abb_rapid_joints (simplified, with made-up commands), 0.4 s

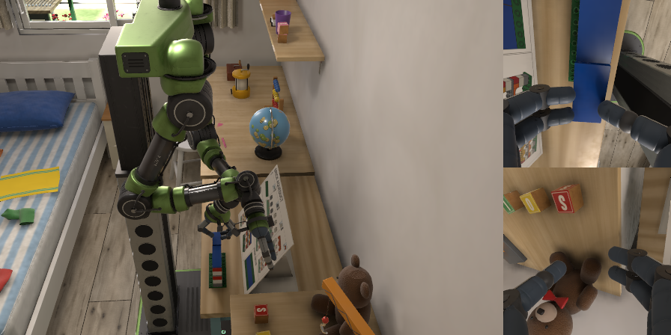R joints 0 -35 137 -68 -86 -86, 292 -390 279, 28 -47 -84, 11 88 -46, 45, tips 0 -31 145, 12 31 147, -12 30 146. L joints -69 -1 95 41 -107 76, 137 -129 118, -4 -1 -100, -100 1 4, 21, tips 0 19 128, 12 -19 130, -12 -19 130. Torso joints 726. Base. Camera 137 -1271 1305, 8 79 -61, 100 -9 2
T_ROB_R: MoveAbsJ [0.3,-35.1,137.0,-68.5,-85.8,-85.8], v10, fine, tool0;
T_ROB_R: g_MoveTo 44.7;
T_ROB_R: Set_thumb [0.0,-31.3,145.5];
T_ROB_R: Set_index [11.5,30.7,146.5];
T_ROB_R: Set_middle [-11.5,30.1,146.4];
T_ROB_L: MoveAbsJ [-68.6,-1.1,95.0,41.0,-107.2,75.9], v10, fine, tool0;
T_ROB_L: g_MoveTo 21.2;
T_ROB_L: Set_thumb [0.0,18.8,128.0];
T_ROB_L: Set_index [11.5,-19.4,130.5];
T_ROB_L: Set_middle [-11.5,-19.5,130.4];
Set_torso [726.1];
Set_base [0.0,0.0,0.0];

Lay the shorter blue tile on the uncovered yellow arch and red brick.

T_ROB_R: g_MoveTo 44.4;
T_ROB_R: Set_thumb [0.0,-30.9,145.6];
T_ROB_R: Set_index [11.5,30.1,146.5];
T_ROB_R: Set_middle [-11.5,30.8,146.2];
T_ROB_L: MoveAbsJ [-68.6,-1.1,94.3,40.8,-106.6,75.4], v10, fine, tool0;
T_ROB_L: g_MoveTo 6.5;
T_ROB_L: Set_thumb [0.0,15.0,125.9];
T_ROB_L: Set_index [11.5,-16.1,129.3];
T_ROB_L: Set_middle [-11.5,-17.4,129.6];
Set_base [-0.1,0.0,0.0];
